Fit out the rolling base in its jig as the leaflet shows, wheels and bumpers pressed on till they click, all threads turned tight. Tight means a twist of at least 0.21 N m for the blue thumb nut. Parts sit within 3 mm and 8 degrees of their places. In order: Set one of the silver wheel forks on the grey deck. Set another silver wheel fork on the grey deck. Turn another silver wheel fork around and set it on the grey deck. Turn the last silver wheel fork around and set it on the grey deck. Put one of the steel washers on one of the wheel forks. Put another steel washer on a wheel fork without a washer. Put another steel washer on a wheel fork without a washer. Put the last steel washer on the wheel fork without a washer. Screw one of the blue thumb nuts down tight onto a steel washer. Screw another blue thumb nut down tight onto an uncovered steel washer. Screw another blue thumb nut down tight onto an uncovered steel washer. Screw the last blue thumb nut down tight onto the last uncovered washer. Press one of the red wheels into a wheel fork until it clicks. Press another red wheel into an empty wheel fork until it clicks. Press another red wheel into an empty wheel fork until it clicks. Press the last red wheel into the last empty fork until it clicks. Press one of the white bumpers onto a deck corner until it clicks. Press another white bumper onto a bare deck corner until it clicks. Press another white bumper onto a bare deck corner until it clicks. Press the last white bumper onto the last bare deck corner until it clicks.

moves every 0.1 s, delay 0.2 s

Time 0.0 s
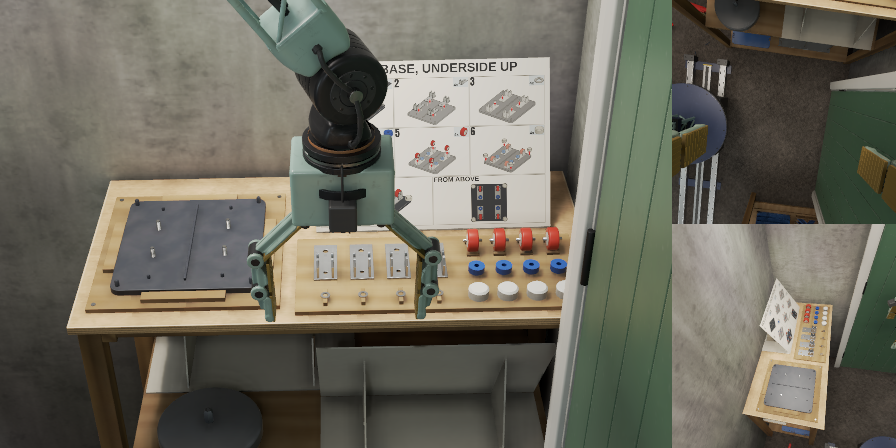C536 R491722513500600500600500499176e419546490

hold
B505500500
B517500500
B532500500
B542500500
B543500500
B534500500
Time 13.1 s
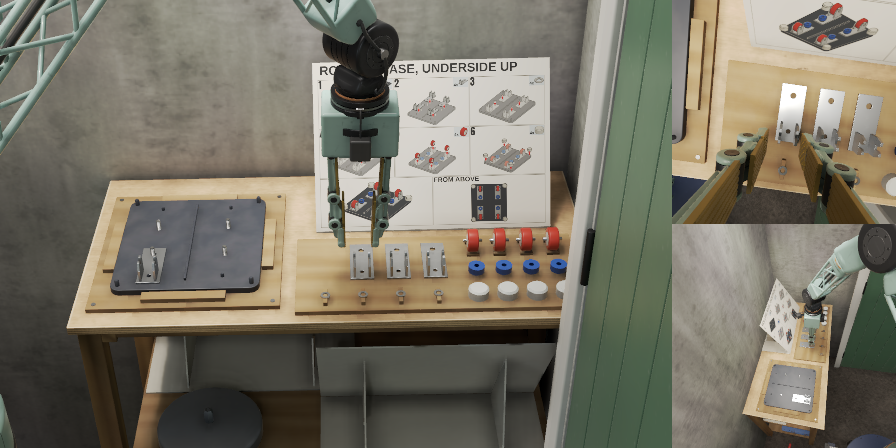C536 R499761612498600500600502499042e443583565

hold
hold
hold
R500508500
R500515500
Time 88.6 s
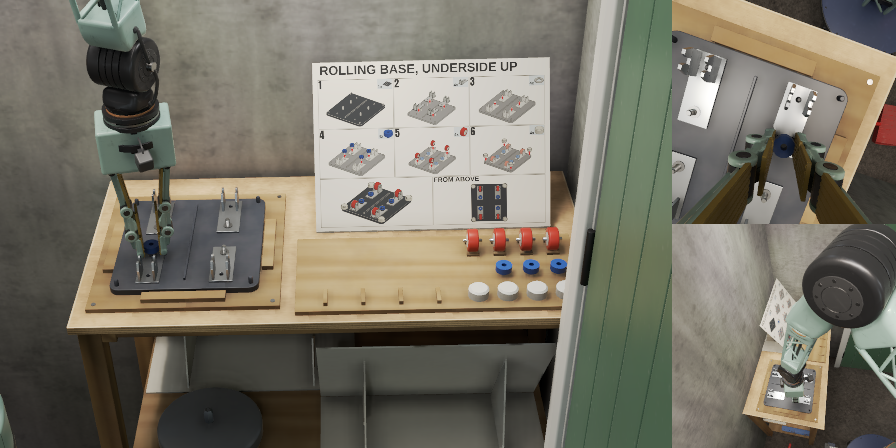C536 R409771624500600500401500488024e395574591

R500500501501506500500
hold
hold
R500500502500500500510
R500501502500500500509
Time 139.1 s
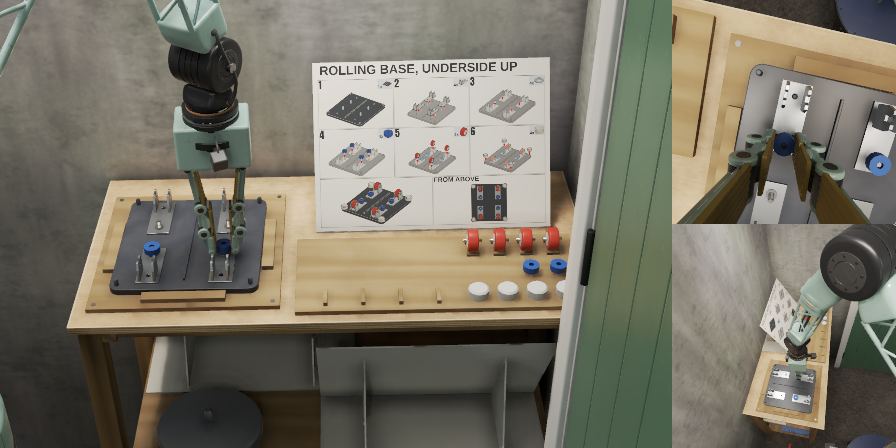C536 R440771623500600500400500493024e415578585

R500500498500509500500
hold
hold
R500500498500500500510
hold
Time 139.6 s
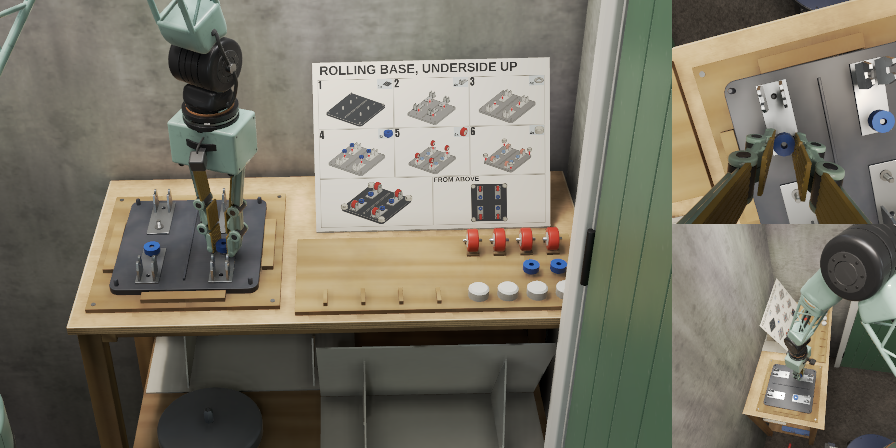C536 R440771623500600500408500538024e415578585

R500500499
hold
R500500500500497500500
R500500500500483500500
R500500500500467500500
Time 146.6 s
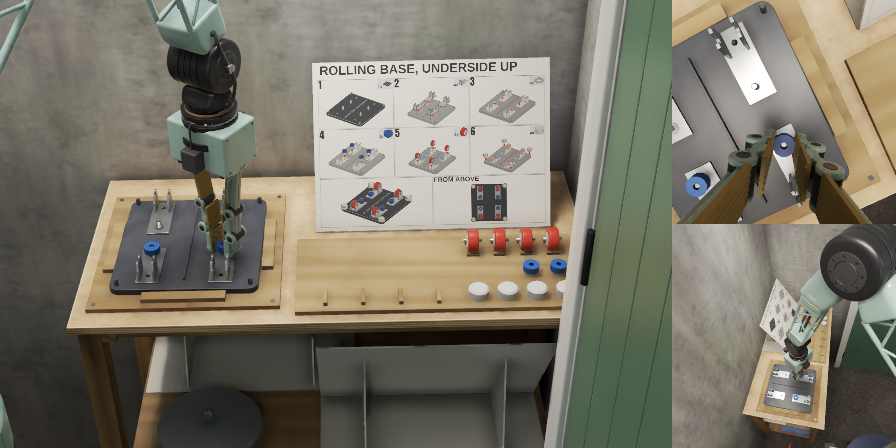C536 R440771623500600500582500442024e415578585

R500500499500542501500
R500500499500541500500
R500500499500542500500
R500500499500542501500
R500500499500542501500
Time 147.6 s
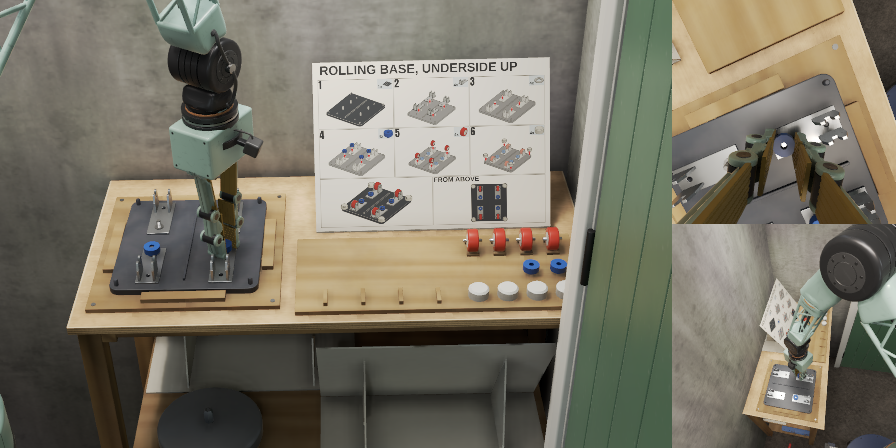C536 R440771623500600500441500420024e415578585

R500500499500541500500
R500500499500542500500
R500500499500542500500
R500500499500541500500
R500500499500541500500
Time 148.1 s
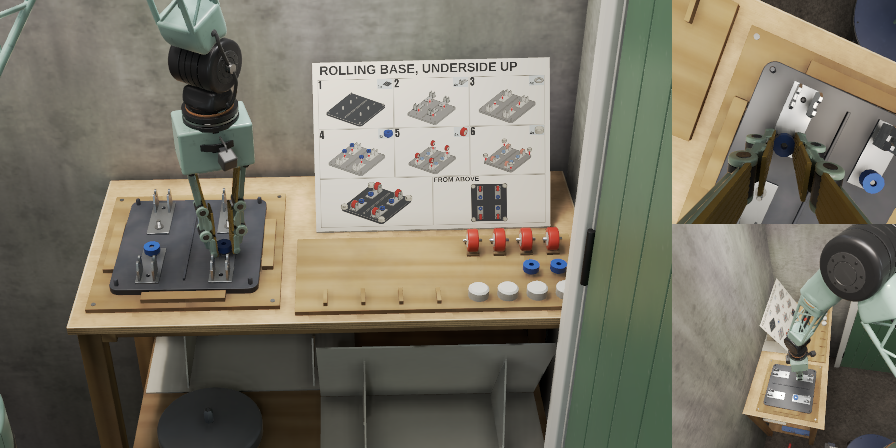C536 R440771623500600500402500482024e415578585

R500500499500537500500
R500500499500522500500
hold
hold
R500500499500500500510
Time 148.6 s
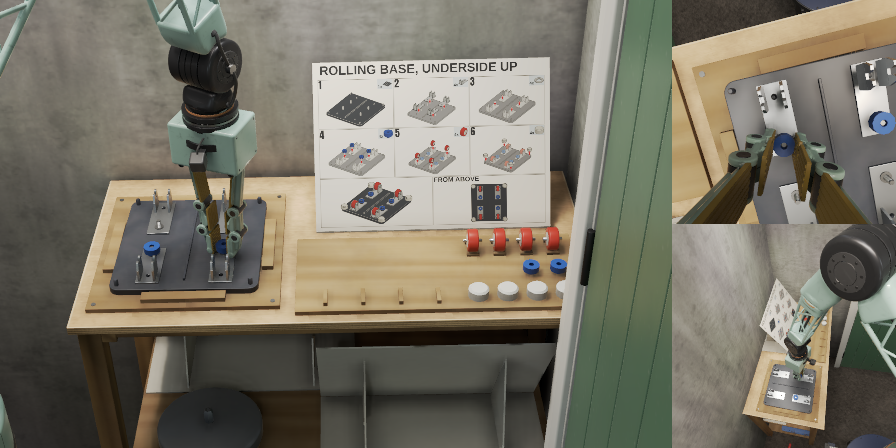C536 R440771623500600500407500538024e415578585

hold
hold
hold
R500500500500499500500
R500500500500488500500
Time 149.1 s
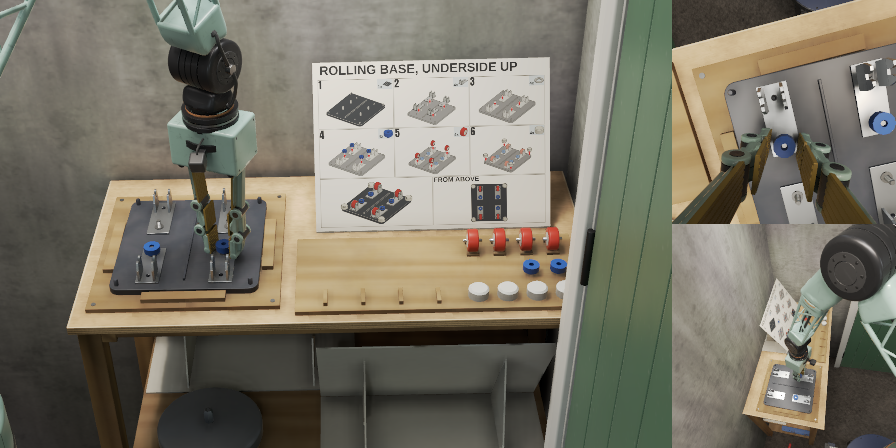C536 R440771623500600500408500538035e415578585

R500500500500472500500
R500500500500461500500
R500500500500458500500
R500500500500459500500
R500500500500459500500
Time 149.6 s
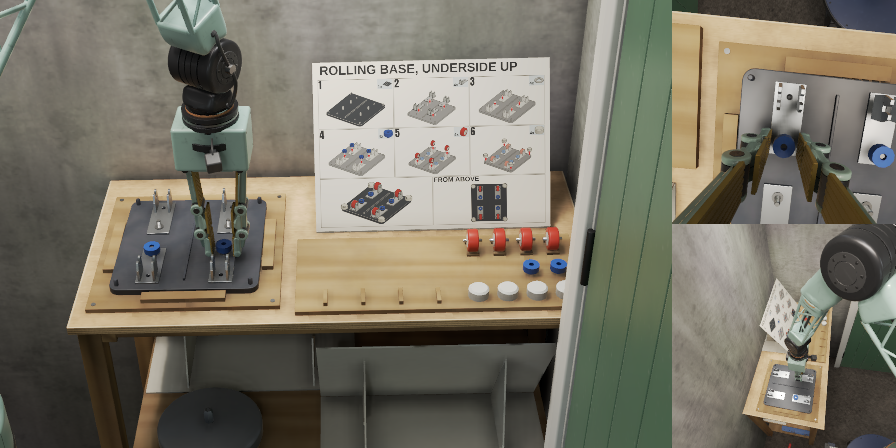C536 R440771623500600500400500497034e415578585

R500500500500459500500
R500500500500459500500
R500500500500459500500
R500500500500459500500
R500500500500459500500
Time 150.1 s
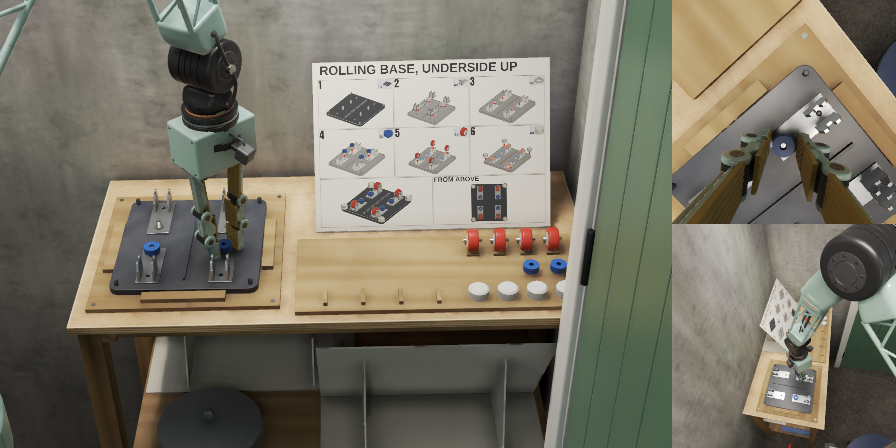C536 R440771623500600500429500429034e415578585

R500500500500459500500
R500500500500459500500
R500500500500459500500
R500500500500459500500
R500500500500459500500
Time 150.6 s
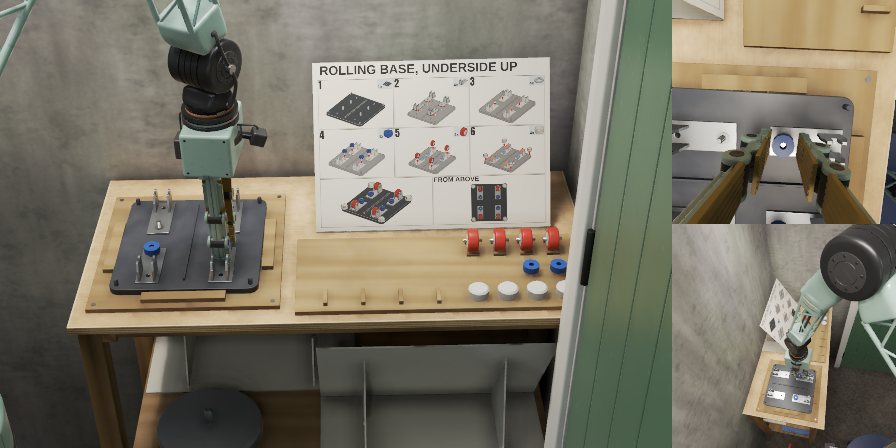C536 R440771623500600500497500400034e415578585

R500500500500459500500
R500500500500459500500
R500500500500460500500
R500500500500459500500
R500500500500459500500
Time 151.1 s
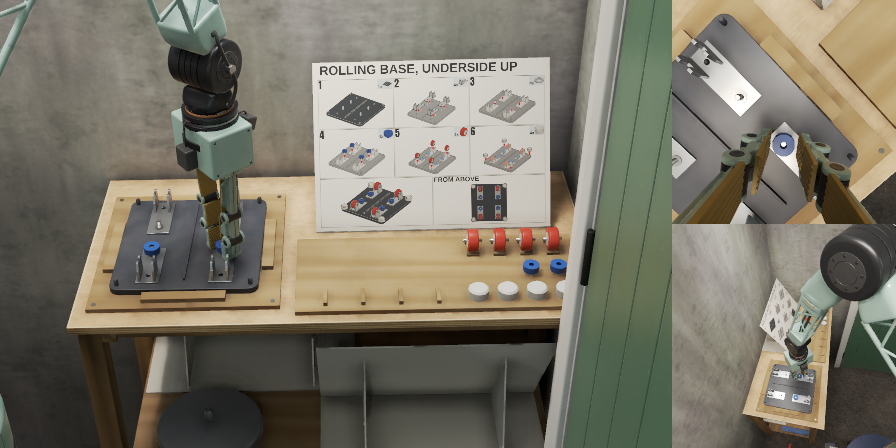C536 R440771623500600500561500420034e415578585

R500500500500459500500
R500500500500459500500
R500500500500459500500
R500500500500459500500
R500500500500459500500
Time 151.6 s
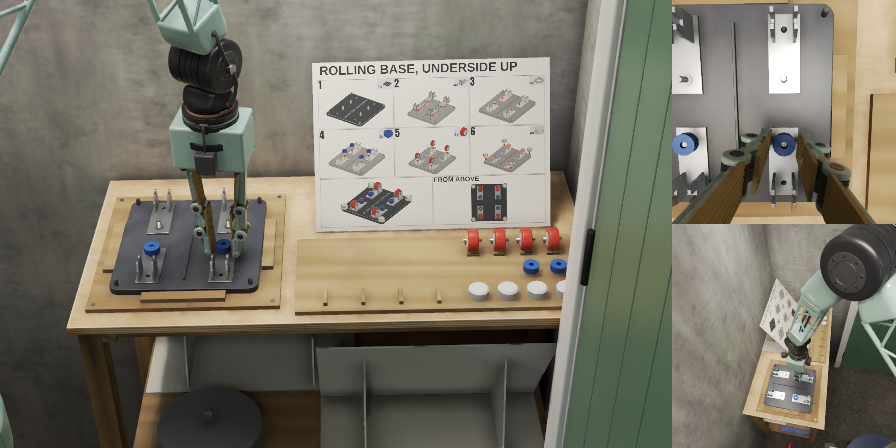C536 R440771623500600500600500491034e415578585

R500500500500459500500
R500500500500460500500
R500500500500459500500
R500500500500459500500
R500500500500459500500
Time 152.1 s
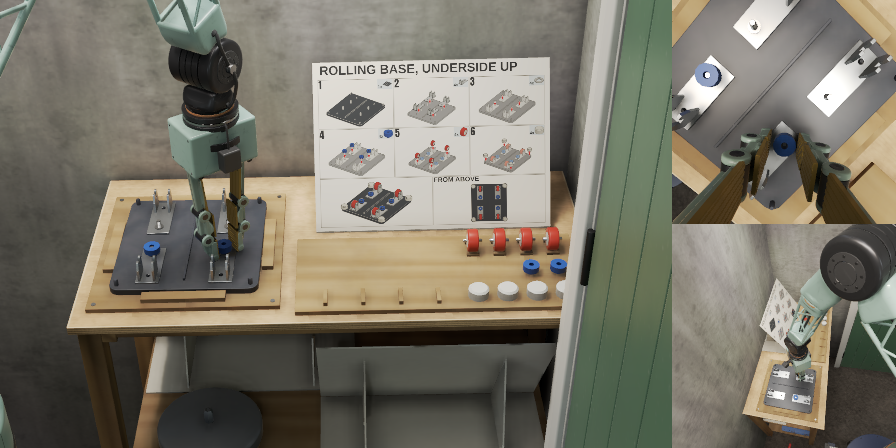C536 R440771623500600500579500561034e415578585

R500500500500459500500
R500500500500459500500
R500500500501459500500
R500500500501459500500
R500500500500459500500
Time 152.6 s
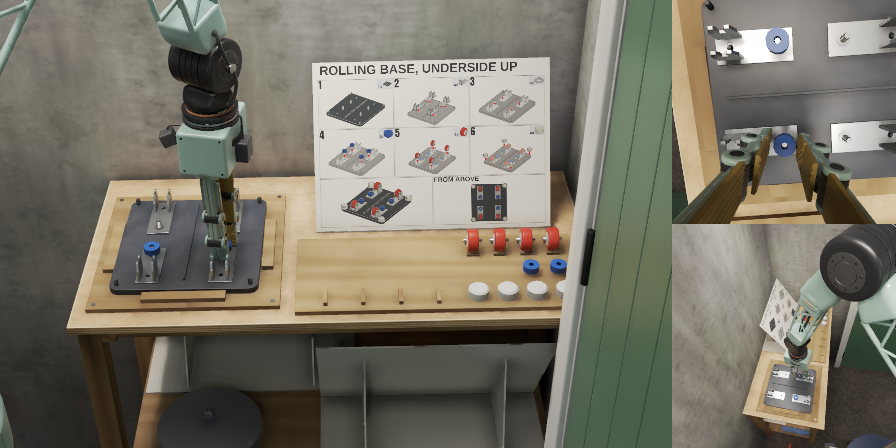C536 R440771623500600500515500599034e415578585

R500500500500465500500
R500500500500481500500
hold
hold
R500500500500501500480
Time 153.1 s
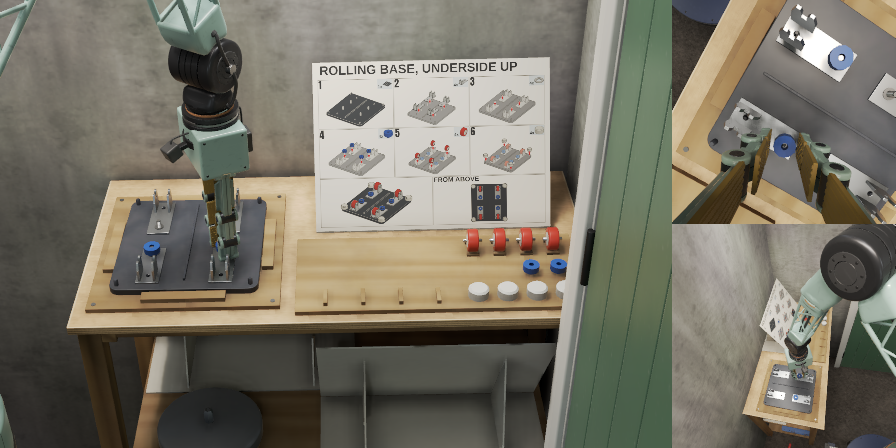C536 R440771623500600500461500592035e415578585

hold
hold
hold
hold
hold
R501500499500506500500
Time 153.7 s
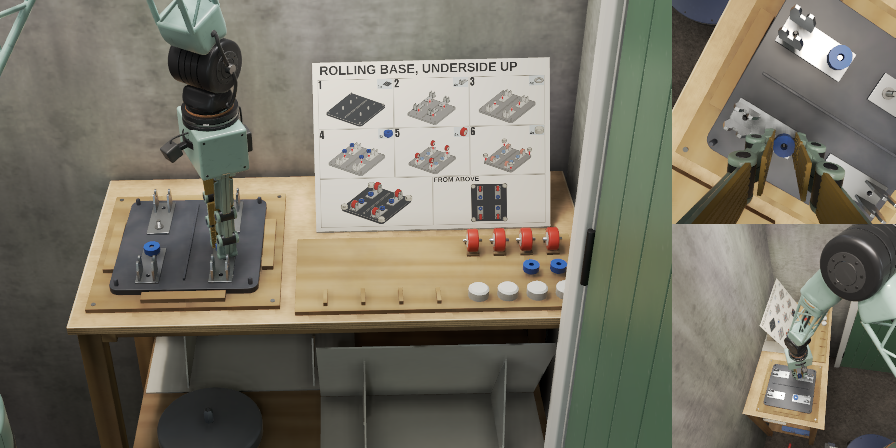C536 R440771623500600500461500592025e415578585

R501500499500521500500
R500500500500535500500
R500500500500541500500
R500500499500542500500
R501500499500542500500
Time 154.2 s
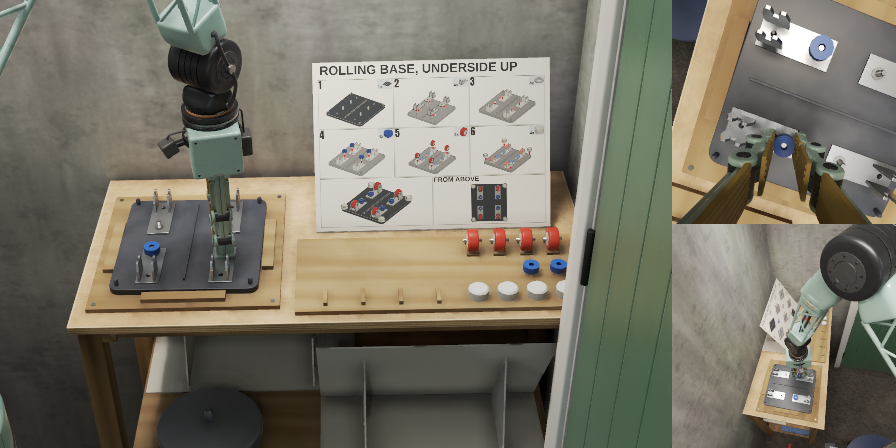C536 R440771623500600500488500599024e415578585

R501500499500541500500
R500500499500541500500
R500500499500541500500
R500500499500541500500
R501500499500542500500
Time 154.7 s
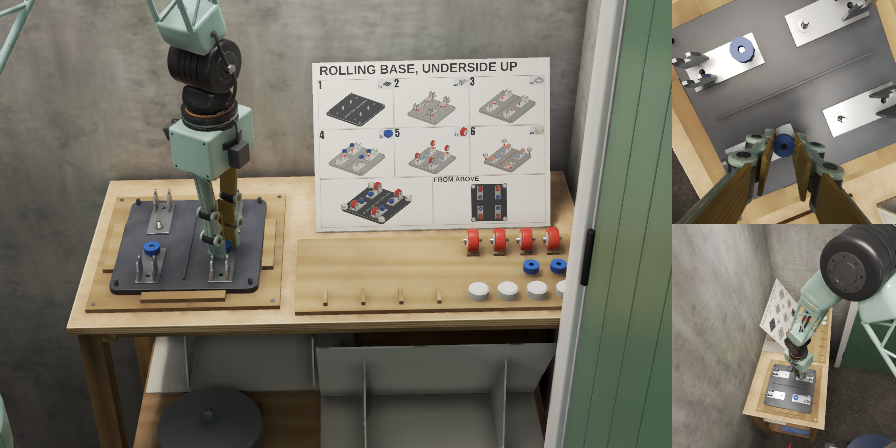C536 R440771623500600500559500580024e415578585

R500500499500542500500
R500500499500541500500
R500500499500541500500
R500500499500541500500
R500500499500541500500
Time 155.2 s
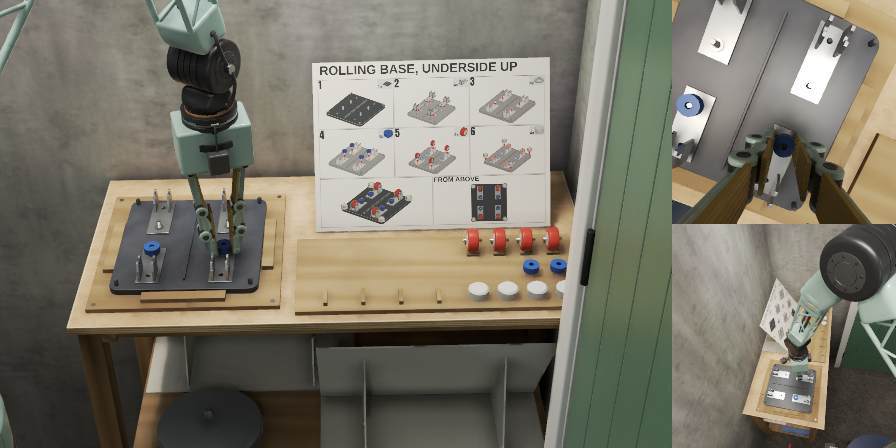C536 R440771623500600500598500518024e415578585

R500500499500541501500
R500500499500542500500
R500500499500542500500
R500500499500541501500
R500500499500541501500
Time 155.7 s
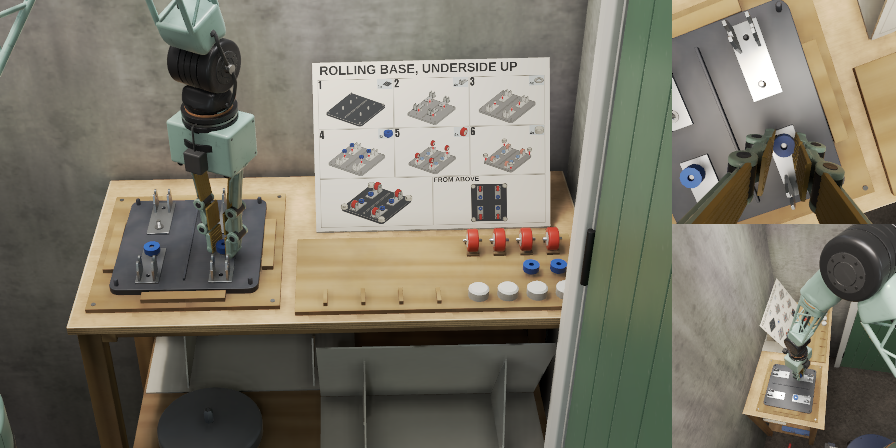C536 R440772623501600500584500445024e414578585

R500500499500541500500
R500500499500541500500
R500500499500541501500
R500500499500541501500
R500500499500541500500
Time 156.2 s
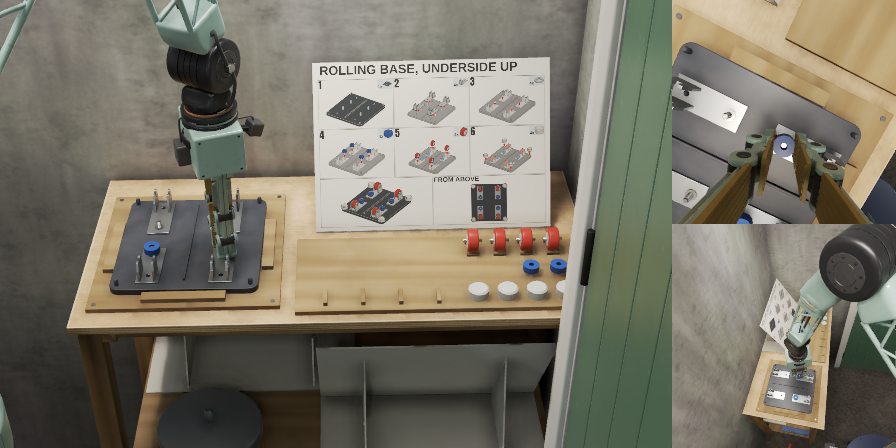C536 R440772623501600500531500405024e415578585

R500500499500541500500
R500500499500542500500
R500500499500542500500
R500500499500541500500
R500500500500541500500
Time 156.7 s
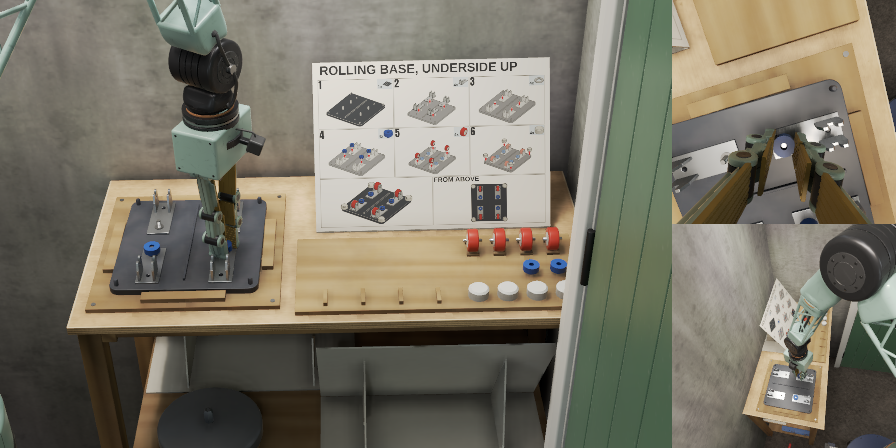C536 R440772623500600500451500413024e415578585

R500500500500541500500
R500500500500541500500
R500500500500541500500
R500500500500541500500
R500500500500541500500
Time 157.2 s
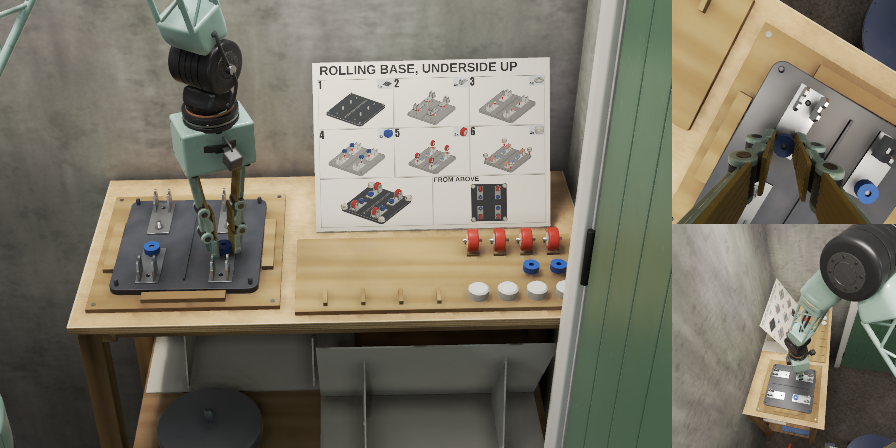C536 R440772623500600500404500471024e415578585

R500500500500539500500
R500500500500526500500
hold
hold
R500500500500500500500
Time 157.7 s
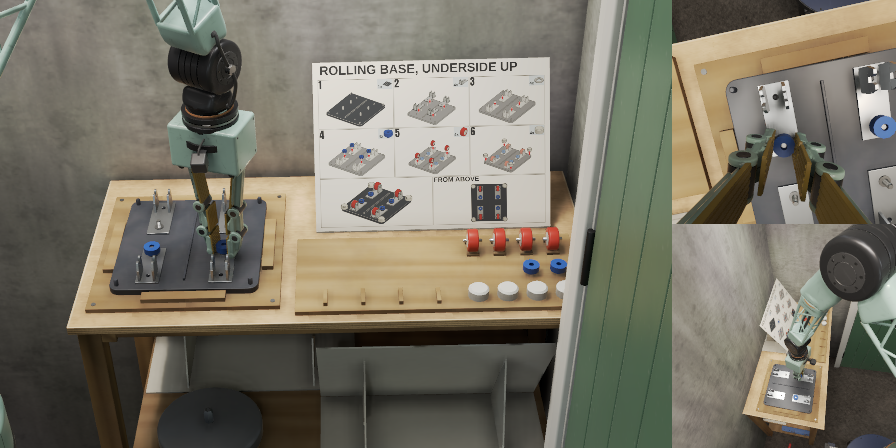C536 R440772623500600500407500536024e415578585

hold
R500500500500500500510
hold
hold
hold
R500500500500498500500
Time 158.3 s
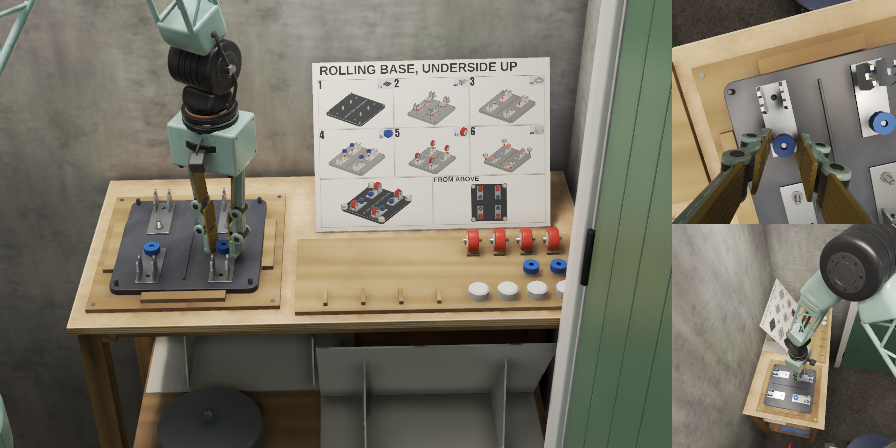C536 R440772623500600500407500538034e415578585

R500500500500485500500
R500500500500469500500
R500500500500460500500
R500500500500459500500
R500500500500459500500
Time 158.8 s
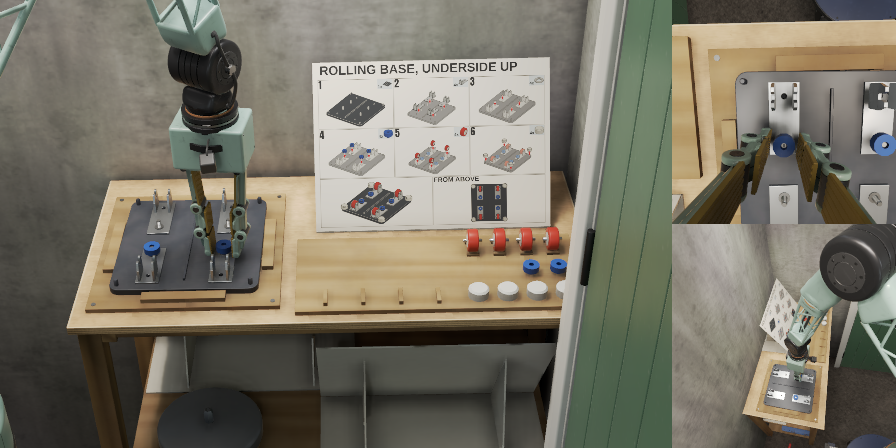C536 R440772623500600500401500517034e415578585

R500500500500459500500
R500500500500459500500
R500500500500459500500
R500500500500459500500
R500500500500459500500
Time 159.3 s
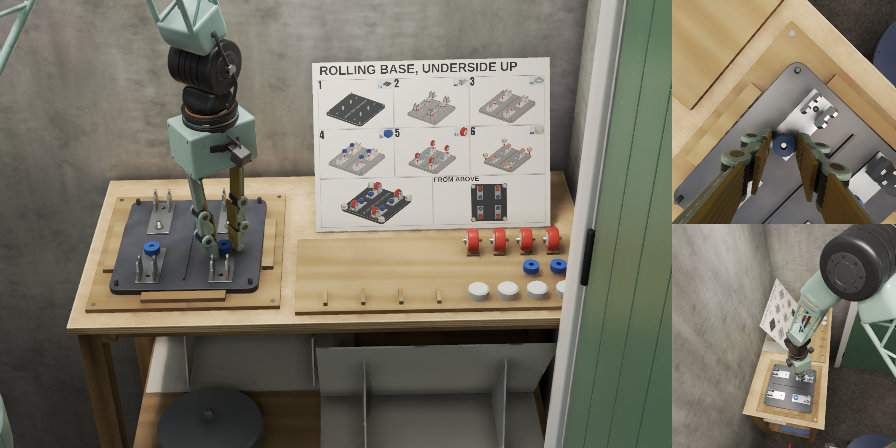C536 R440772623500600500421500438034e415578585

R500500500500459500500
R500500500500459500500
R500500499500459500500
R500500499500459500500
R500500500500459500500
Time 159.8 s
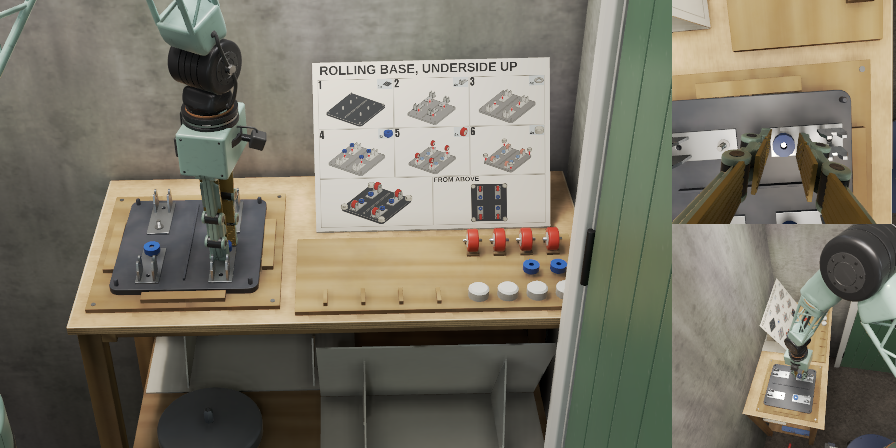C536 R440772623500600500485500401034e415578585

R500500501500459500500
R500500500500459500500
R500500500500459500500
R500500500500459500500
R500500500500459500500
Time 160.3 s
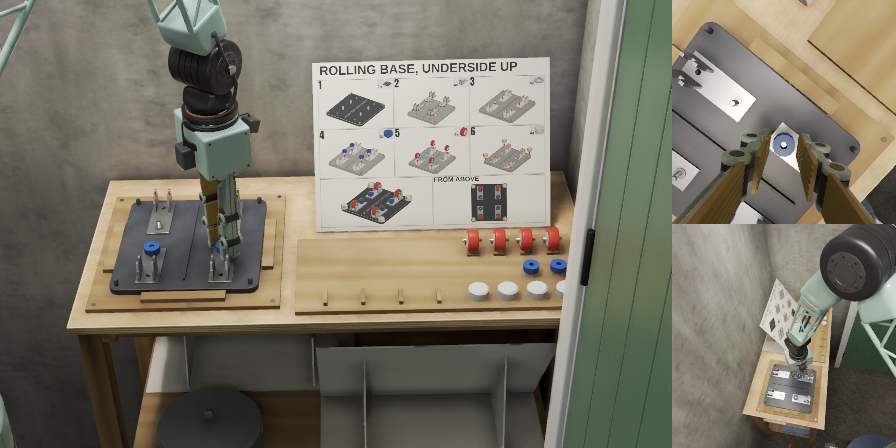C536 R440772623500600500557500418035e415578585

R500500500500459500500
R501500500500459499500
R500500500500459499500
R500500500500459500500
R500500500500459500500
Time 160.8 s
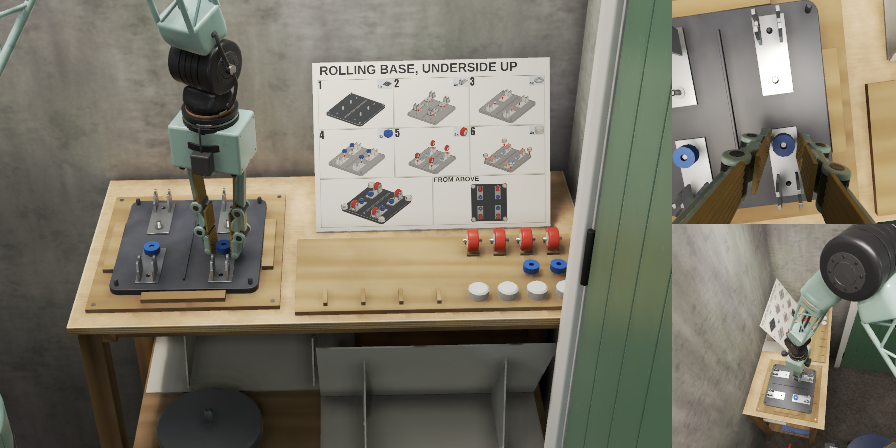C536 R440772623500600500598500479034e415578585

R500500500500459500500
R500500500500459500500
R500500500500459500500
R500500500500459500500
R500500500500459500500
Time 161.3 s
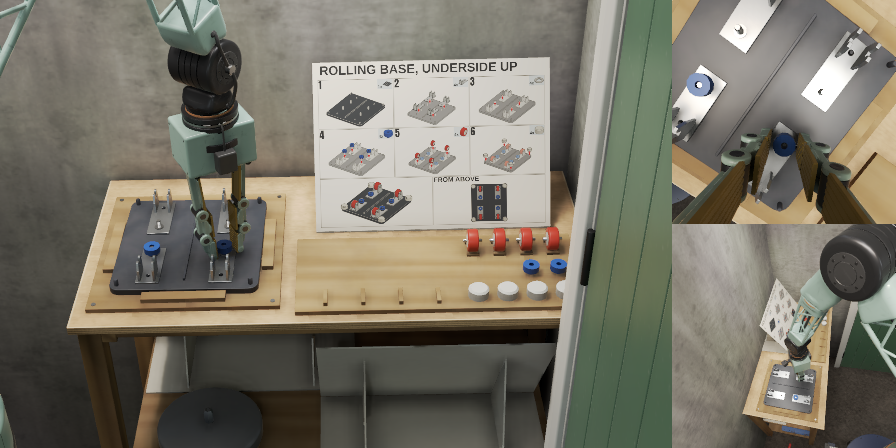C536 R440772623500600500585500552035e415578585

R500500500500460500500
R500500500500459500500
R500500500500459500500
R500500500500459500500
R500500500500459500500
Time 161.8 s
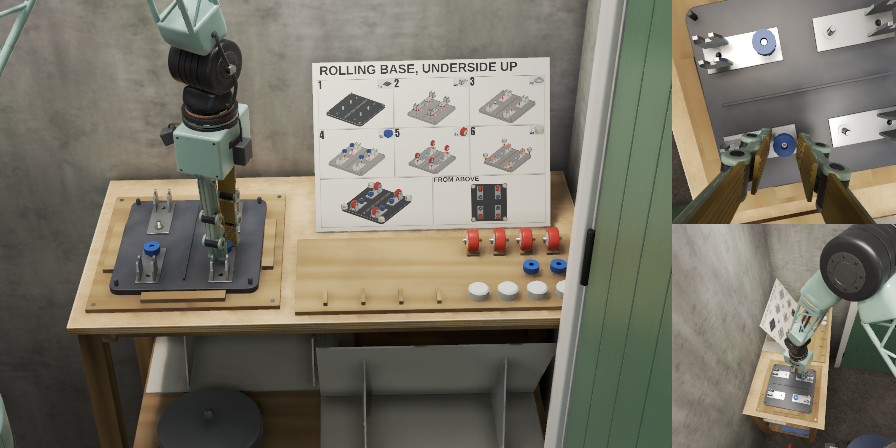C536 R440772623500600500527500596034e415578585

R500500499500459500500
R500500500500468500500
R500500500500484500500
hold
hold
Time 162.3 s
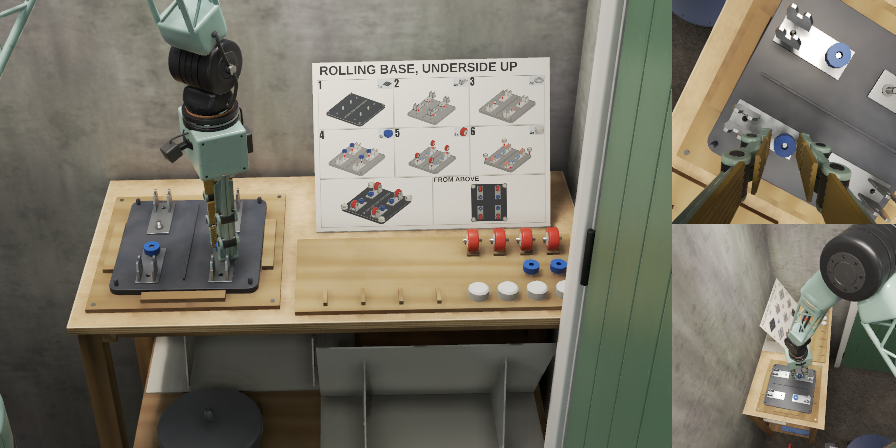C536 R440772623500600500461500592035e415578585

R500500500500501500480
hold
hold
hold
hold
hold
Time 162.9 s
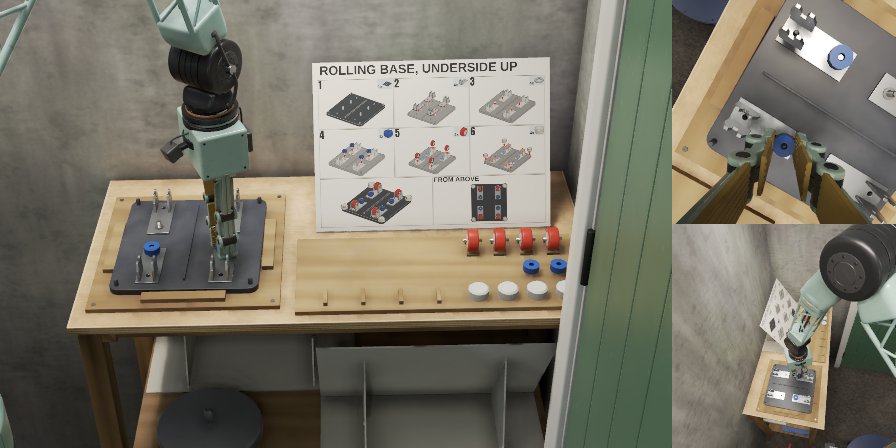C536 R440772623500600500461500592025e415578585

R500500499500509500500
R500500499500525500500
R500500499500537500500
R500500499500542500500
R500500499500542500500
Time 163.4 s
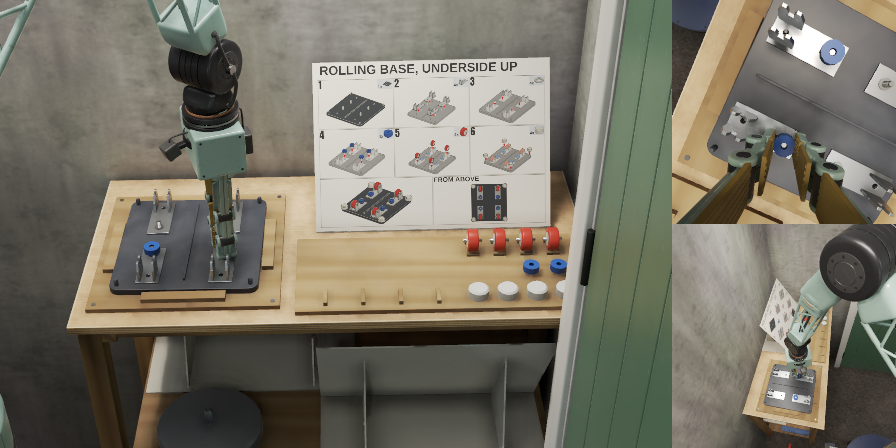C536 R440772623500600500470500595024e415578585

R500500499500542500500
R500500499500542500500
R500500499500542500500
R500500499500541500500
R500500499500542500500
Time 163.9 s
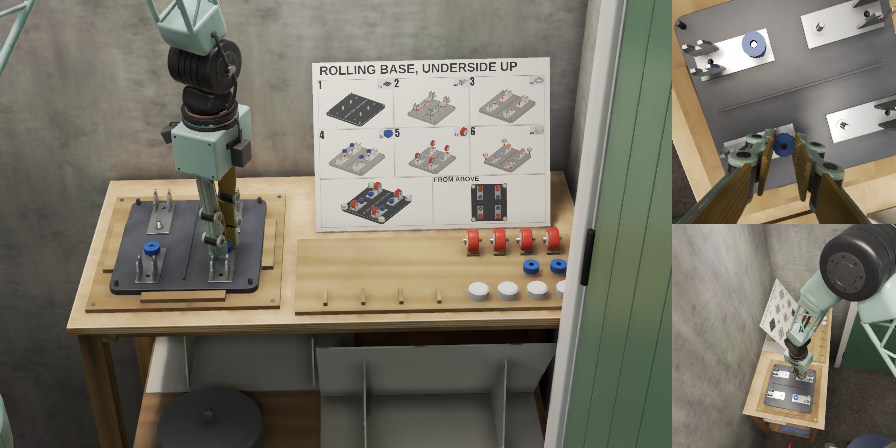C536 R440772623500600500549500587024e415578585

R500500499500542500500
R500500499500542500500
R500500499500541500500
R500500499500542500500
R500500499500542500500
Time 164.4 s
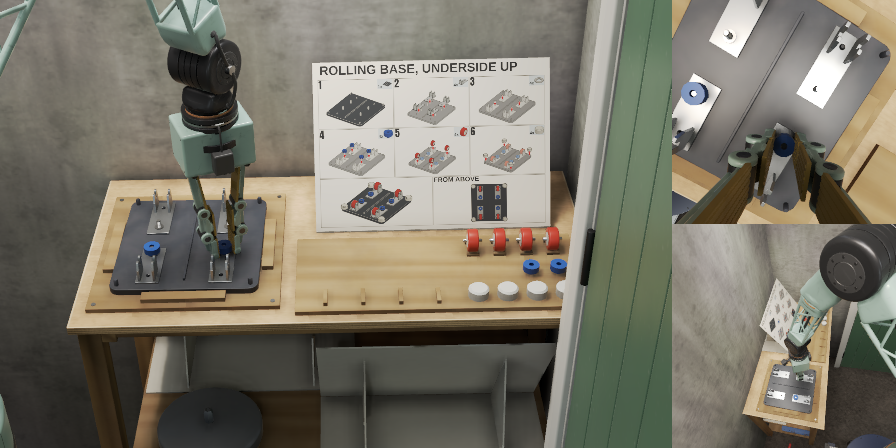C536 R440772623500600500593500537024e415578585

R500500499500541500500
R500500499500541500500
R500500499500542500500
R500500499500542500500
R500500499500542500500
